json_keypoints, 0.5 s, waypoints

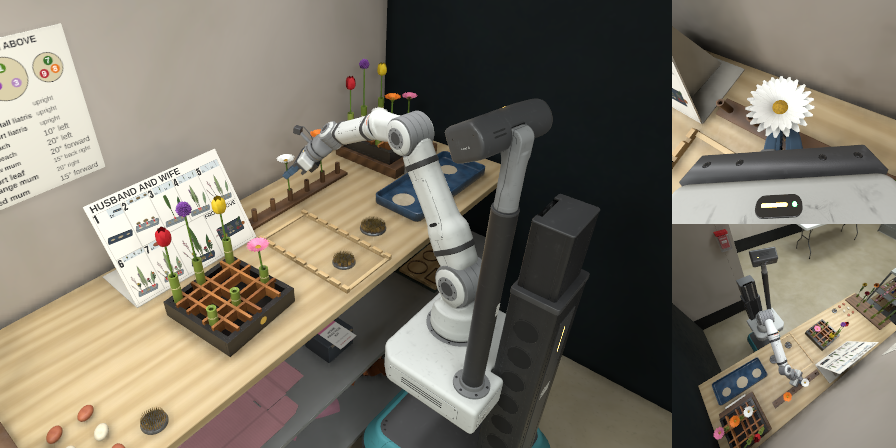R 764 -43 115, 62 36 -69, 50 -87 0, 4. Base. Camera -425 988 1034, 56 -59 -58, -74 -67 -2
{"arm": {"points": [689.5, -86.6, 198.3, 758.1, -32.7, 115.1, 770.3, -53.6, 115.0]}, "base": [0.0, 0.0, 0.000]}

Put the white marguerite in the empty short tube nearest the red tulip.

{"arm": {"points": [690.2, -81.3, 260.4, 759.9, -29.2, 177.1, 769.9, -46.5, 177.1]}, "base": [0.1, 0.0, 0.000]}
